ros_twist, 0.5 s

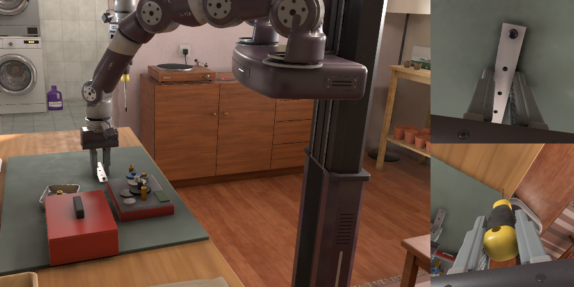R 462 -321 1124, 1 0 -100, -57 -82 -1, 32. L 512 -31 863, 0 0 -100, 96 26 0, 22. Base. Camera 352 1134 1331, -13 -94 -31, -99 12 4

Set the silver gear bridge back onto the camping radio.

right_twist: {linear: {x: 0.000, y: 0.000, z: 0.000}, angular: {x: 0.00, y: 0.00, z: 0.00}}
right_gripper: {position: 0.000}
left_twist: {linear: {x: -0.001, y: 0.001, z: 0.065}, angular: {x: 0.00, y: 0.00, z: 0.00}}
left_gripper: {position: 0.017}
cmd_vel: {linear: {x: 0.000, y: 0.000}, angular: {z: 0.000}}
